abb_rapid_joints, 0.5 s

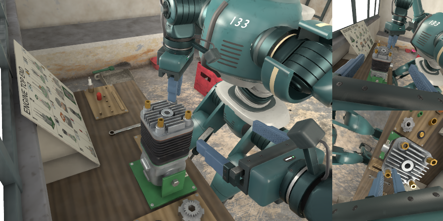R joints 140 -2 -113 108 138 -60 134, 289 69 1001, -1 1 -100, 75 66 0, 21. L joints 133 104 -123 111 -22 84 -76, 311 305 1072, 1 -97 -26, -100 -1 0, 110. Torso joints 338. Base. Camera 563 511 1366, -39 -67 -63, -89 45 6
T_ROB_R: MoveAbsJ [139.6,-1.9,-112.7,107.6,138.0,-59.9,134.4], vmax, fine, tool0;
T_ROB_R: g_MoveTo 21.1;
T_ROB_L: MoveAbsJ [133.4,103.6,-123.2,110.8,-22.4,83.8,-76.0], vmax, fine, tool0;
T_ROB_L: g_MoveTo 109.5;
Set_torso [337.7];
Set_base [0.0,0.0,0.0];

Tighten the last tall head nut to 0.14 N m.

T_ROB_R: MoveAbsJ [127.6,2.1,-103.2,107.8,124.6,-69.2,83.4], vmax, fine, tool0;
